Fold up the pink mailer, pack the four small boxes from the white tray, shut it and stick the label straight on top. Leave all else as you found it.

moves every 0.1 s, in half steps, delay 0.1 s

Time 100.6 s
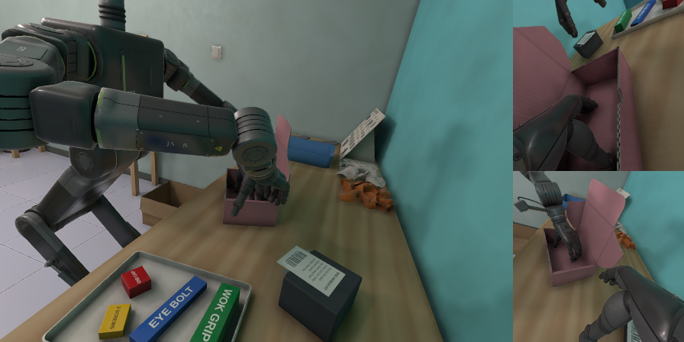C522 R505569375479596519568500573096t515488623i521606624m504606625r488607622l473601604e428516325 L501601441502600498443503582096t515512623i521393624m504395625r487393621l472396602e471550539

R514486477507530526500 Li500501500m500496501
R517488482507530526500
R523490492506532525500
R533490503505534523500
R541494519505536518500 Lm501495501
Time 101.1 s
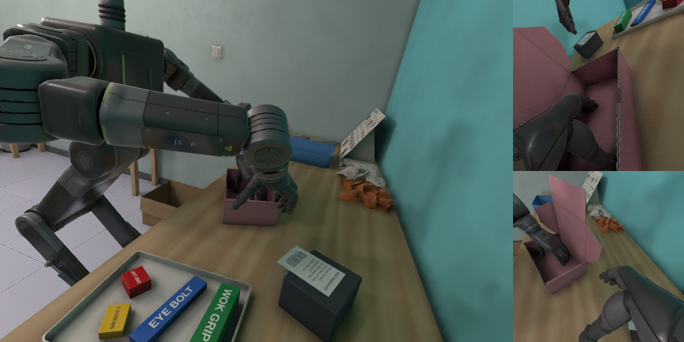C522 R509566371465588532583513554096t515488623i521606624m504606625r488607622l473601604e431514327 L501601441502600498443503582096t515512623i521395624m504395625r487393621l472396602e471549539

R547496532504536517500
R552500545502536515500 L498516504
R553500557501536516500
R528502582500526512500e528486522
R501500594500516504500e516482511 Lm500495500
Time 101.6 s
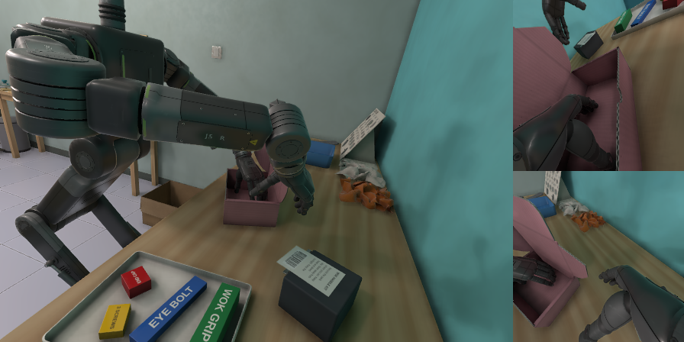C522 R520565381464582544593525528096t515488623i521606624m504606625r488607622l473601604e439513333 L501601441502600498443503582096t515512623i521395624m504394626r487393621l472396602e471549539

R486500571 Lt500501500
L498516504
R498500504500500500500 Lm500496499
hold
Lt500502499
